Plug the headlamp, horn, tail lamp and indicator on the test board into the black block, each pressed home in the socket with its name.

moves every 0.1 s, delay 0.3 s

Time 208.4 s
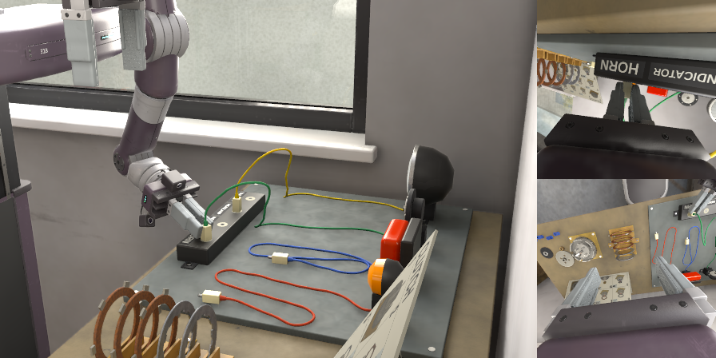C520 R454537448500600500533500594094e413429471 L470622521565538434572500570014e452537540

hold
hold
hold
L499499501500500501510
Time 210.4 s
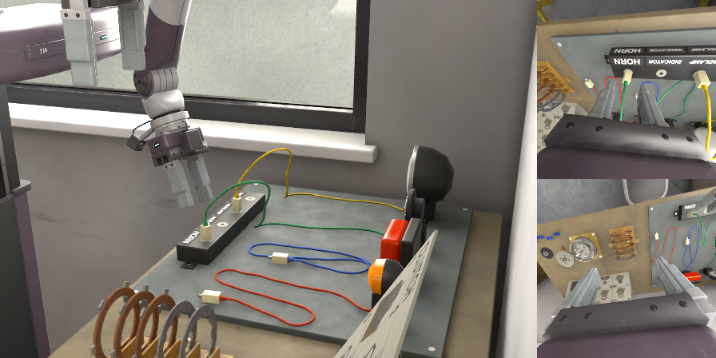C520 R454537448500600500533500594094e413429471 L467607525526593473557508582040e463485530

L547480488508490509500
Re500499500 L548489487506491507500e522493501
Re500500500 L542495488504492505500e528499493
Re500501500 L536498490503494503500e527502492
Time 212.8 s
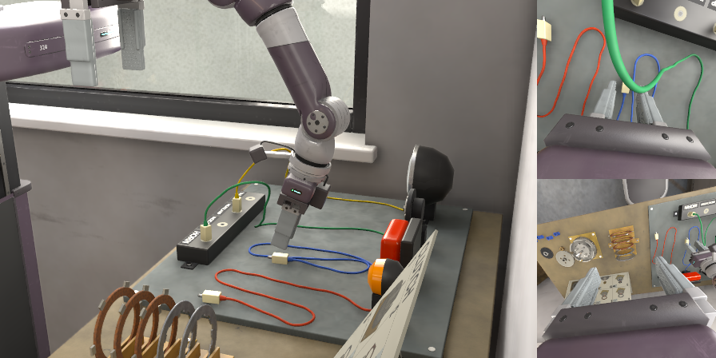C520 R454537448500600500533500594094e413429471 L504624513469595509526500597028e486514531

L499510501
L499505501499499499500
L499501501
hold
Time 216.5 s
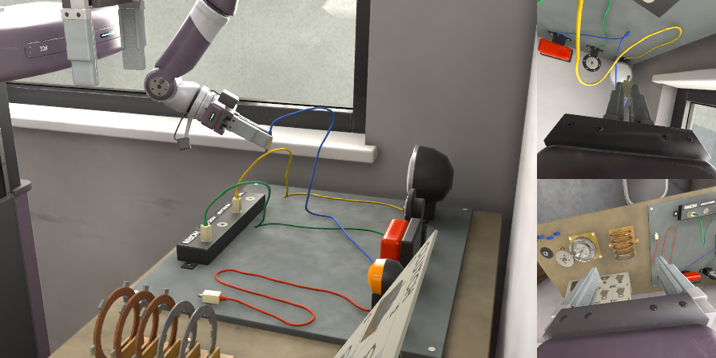C520 R454537448500600500533500594094e413429471 L496596570588548496503504600014e481506571

L492513501e484515501
Le495505500
hold
L499500501500500500500
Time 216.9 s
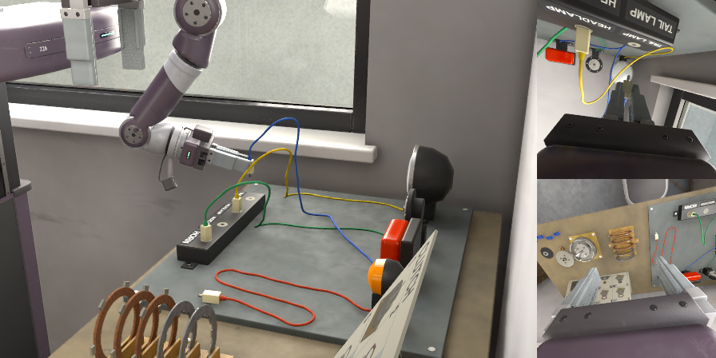C520 R454537448500600500533500594094e413429471 L488609570595532495505500600014e466531571

hold
L499499500
hold
hold
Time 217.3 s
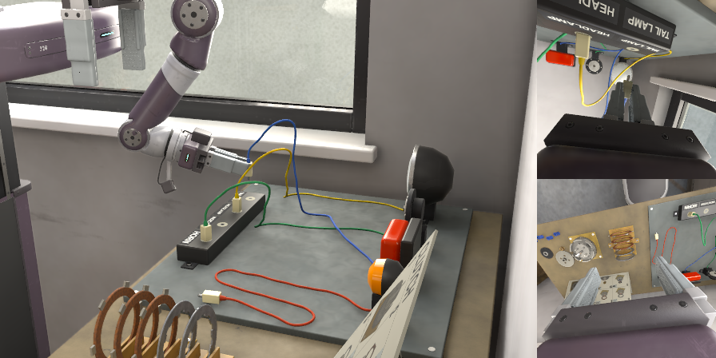C520 R454537448500600500533500594094e414429471 L488609570595532495505500600014e466531572

L500505500
L500511499
L500516499500501500500e490510501
L500517500
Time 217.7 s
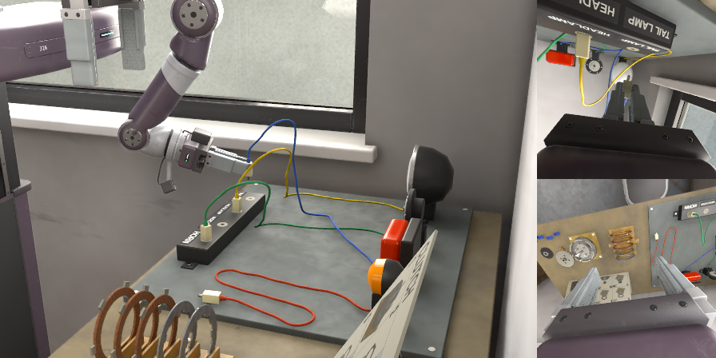C520 R454537448500600500533500594094e414429471 L488609570595532495505500600014e466531571

L499515500
L499512500
L500509500
L499507500
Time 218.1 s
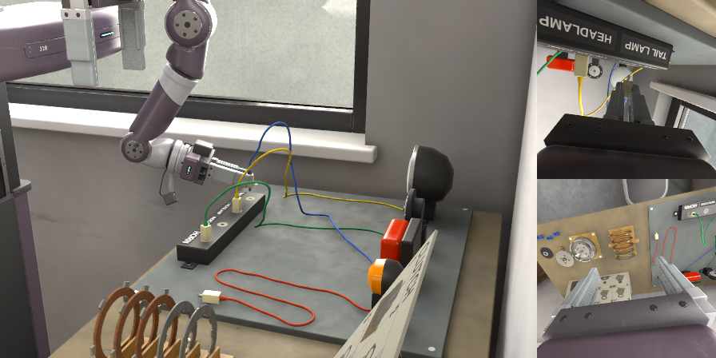C520 R454537448500600500533500594094e413429471 L488617570595532494506500600014e463537572

L499508500
L499510501500500501500
L499511500500500503500
L500513500
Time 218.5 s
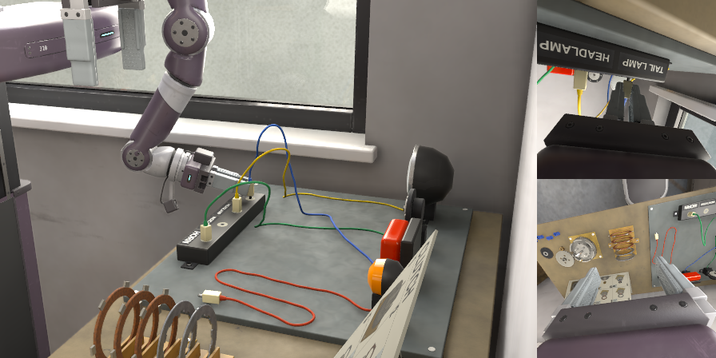C520 R454537448500600500533500594094e414429471 L488620570595531495506500600014e461540572

L500511500500500505500
L500509500
L499505500500500503500
L499501500
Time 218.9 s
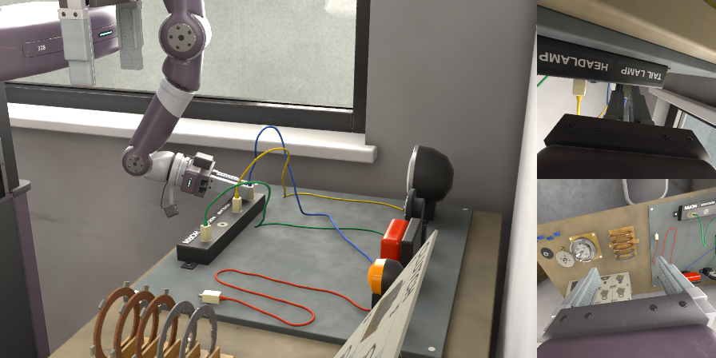C520 R454537448500600500533500594094e414429471 L488622570595530495505500600014e461542572

L499499500500501502500
L499498500
L499498500500500500500
hold
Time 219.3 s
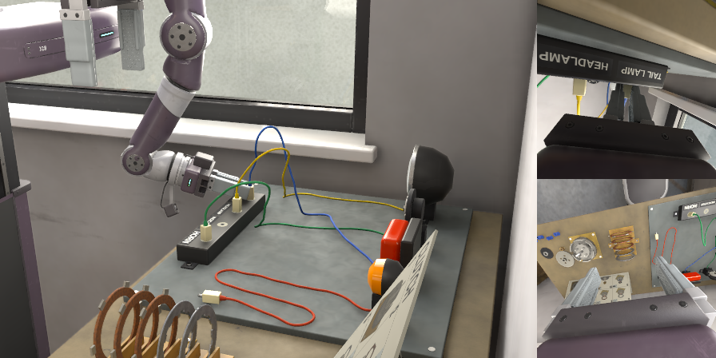C520 R454537448500600500533500594094e414429471 L488622570595532495505500600014e461541571

hold
hold
L499498500500500499516
hold
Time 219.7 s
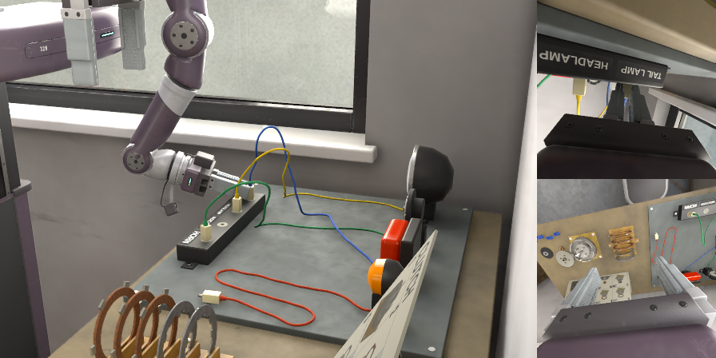C520 R454537448500600500533500594094e413429471 L488622570594532495506500600014e461541572

hold
hold
L498499500499500502510
L497498501498499505500
L495497501496498508500
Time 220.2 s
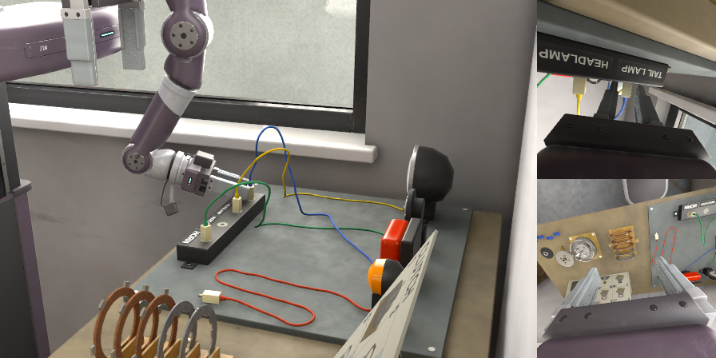C520 R454537448500600500533500594094e414429471 L488621570595532495506500600030e461541572

L493496500494497513500
L492494500493496516500
L493493501493496518500
L495494501493495518500
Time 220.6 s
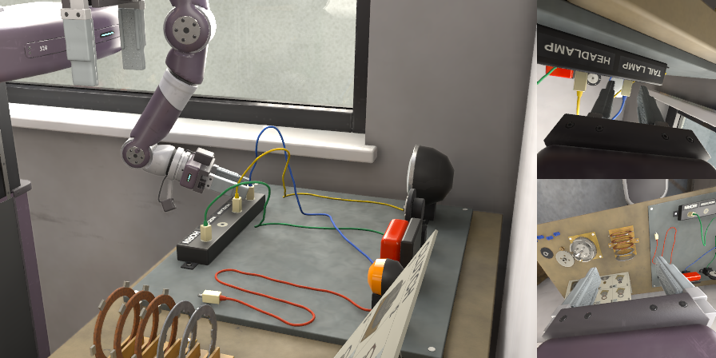C520 R454537448500600500533500594094e414429471 L487621570592540495503505600040e464535571

L497494501493494518500
L498493500493493518500
L498491500494493518500
L499487500494493518500
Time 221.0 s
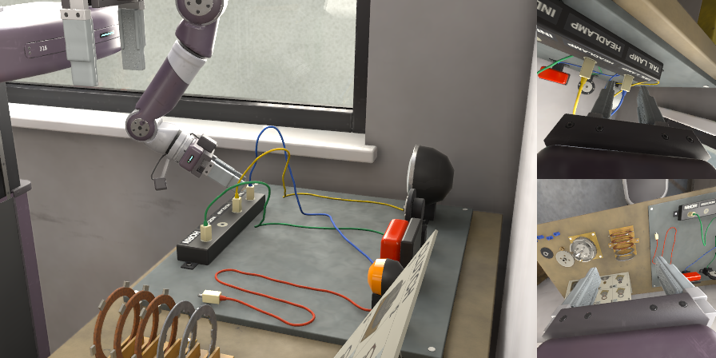C520 R454537448500600500533500594094e414429471 L484618570579562496494515599040e471520571

L500482500495493518500
L501472500495492518500
L501461500496492518500
L501451499497493516500
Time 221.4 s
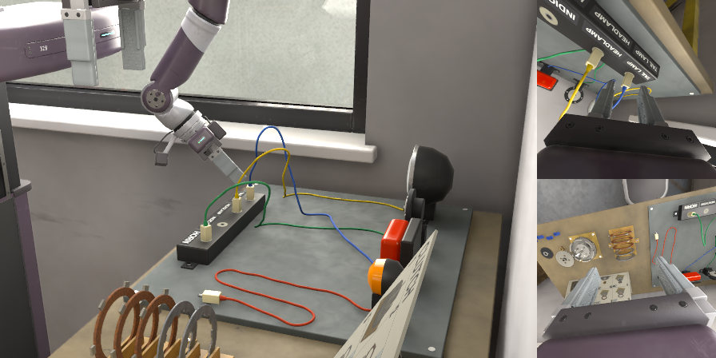C520 R454537448500600500533500594094e414429471 L484614570560580497479520596040e477502571

L502446496498495514500
L500449485499500513500
L499458469499507512500
L498471455500513511500
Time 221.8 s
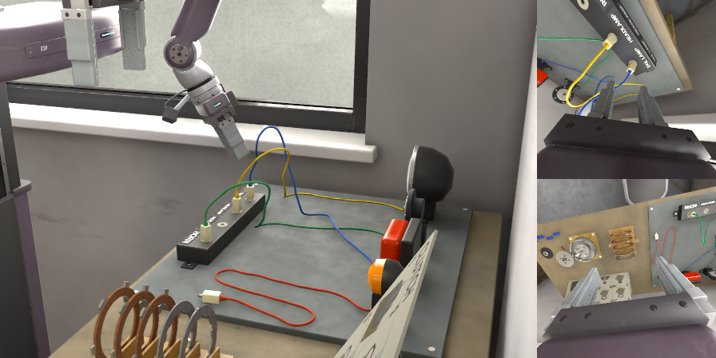C520 R454537448500600500533500594094e414429471 L484597570540592498464518592040e476472570

L497484447501517511500
L496494443502519510500
L496500441502519508500
L496503440502518507500
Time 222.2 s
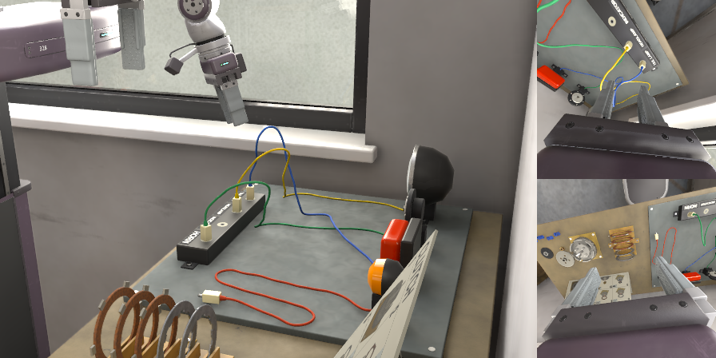C520 R454537448500600500533500594094e414429471 L483582559526597495470513594040e469457562

L495506441502516506500e496509460
Re499501501 L495509441502515506500e503511453
Re498503501 L495511440503514505500e502515451
L494515441504512505500e495521457
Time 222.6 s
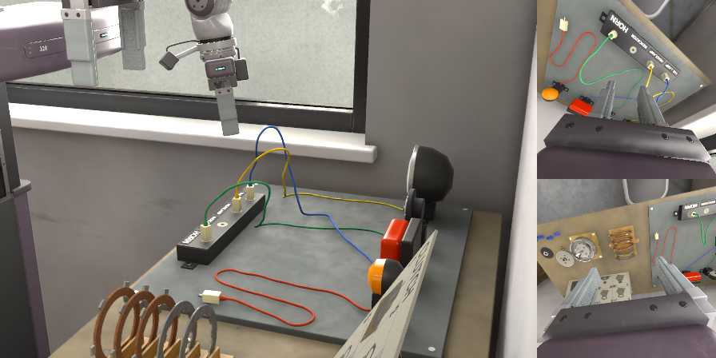C520 R454537448500600500533500594094e414429471 L482581535511599494493507600040e465455545

L494518443504510504500e492528462
L494523446504508506500
L495528449504506507500
L496535455503505509500
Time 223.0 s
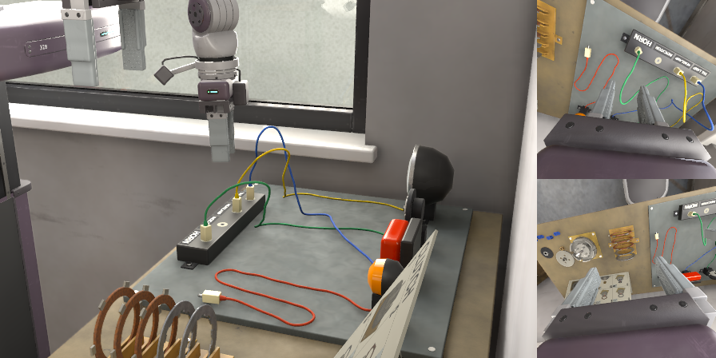C520 R454537448500600500533500594094e413429471 L480587509501600499514500599040e465465523

L497542461502503511500
L498547469501501512500
L498551478500500514500
L499546487499500513500
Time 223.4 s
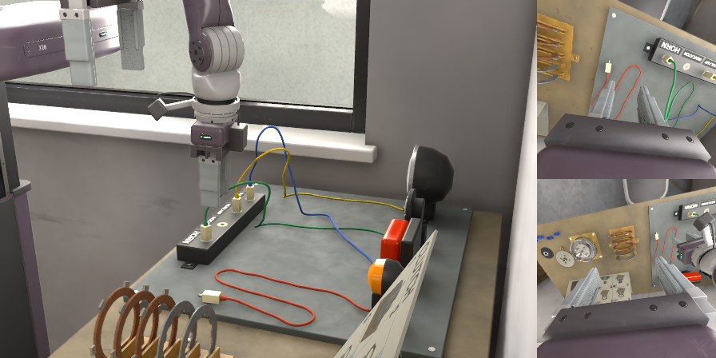C520 R454537448500600500533500594094e413429471 L478598491492599506521495598040e464478513

L499535494498500510500
L500521498498499505500
L500510500498499502500
hold
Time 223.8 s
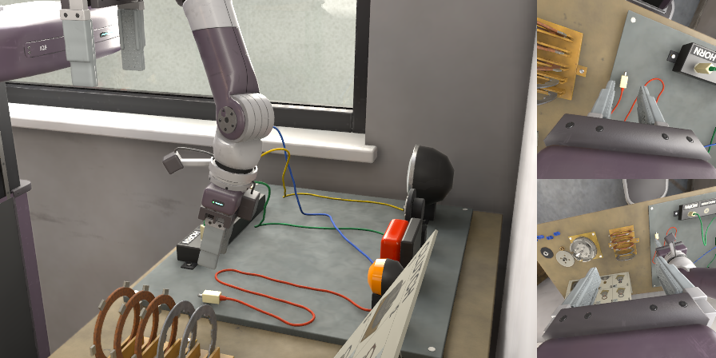C520 R454537448500600500533500594094e413429471 L477619480471595509523497597040e467512511

L500500501
hold
hold
hold
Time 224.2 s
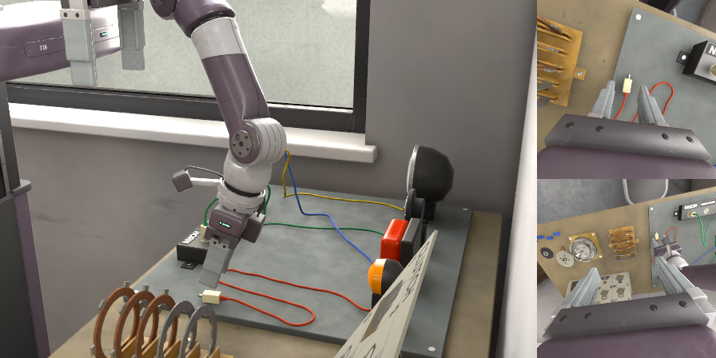C520 R454537448500600500533500594094e413429471 L477623480468594508522499598040e468516512

L499500503
hold
hold
hold
L499503502500501500496
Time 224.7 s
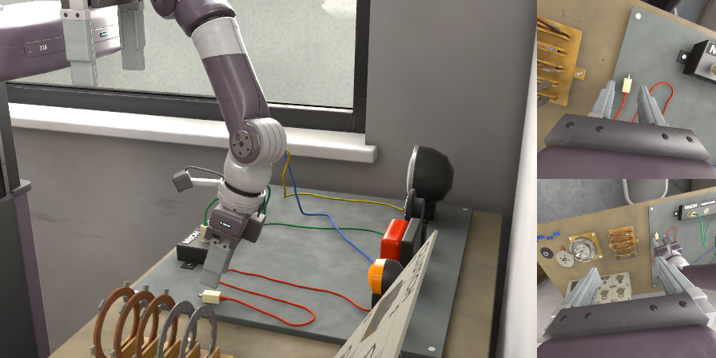C520 R454537448500600500533500594094e413429471 L477623480468594507522500598040e468516512

L499508503500501500488
L499514504
L499517504
L499515503
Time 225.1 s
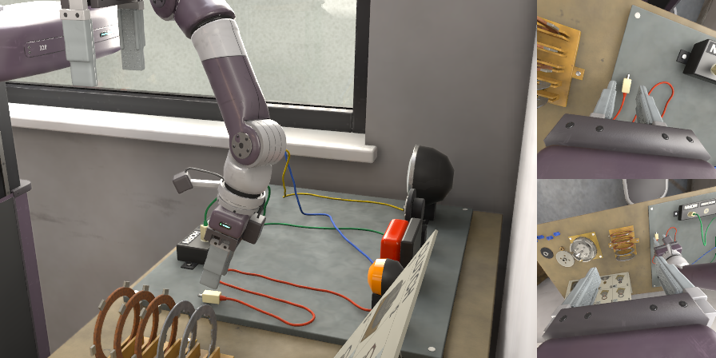C520 R454537448500600500533500594094e413429471 L477625481468594508522500597028e468518513

L500510502
L500504501
hold
hold
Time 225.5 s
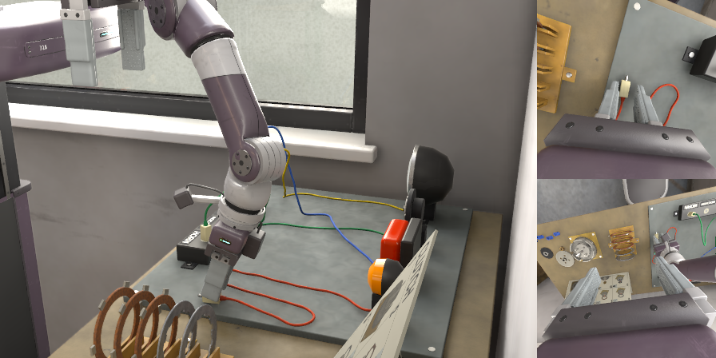C520 R454537448500600500533500594094e413429471 L477631482468594508522500597028e467524514

L499499501500500500472
hold
hold
hold
